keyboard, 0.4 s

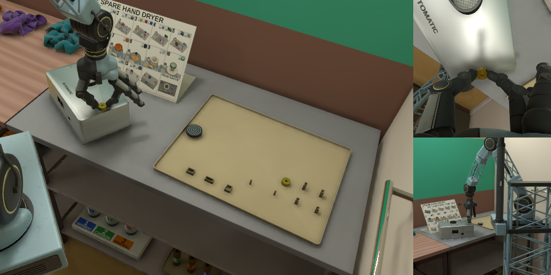R -249 840 938, 0 100 0, 97 0 25, 20, tips 0 -23 176, 30 116 164, 0 20 178, -30 116 164. Base. Camera 1823, 7 72 69, 100 -9 0

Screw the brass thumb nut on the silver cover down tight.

> r2 e2 x15 thumb 0 -1 0 middle 0 1 0
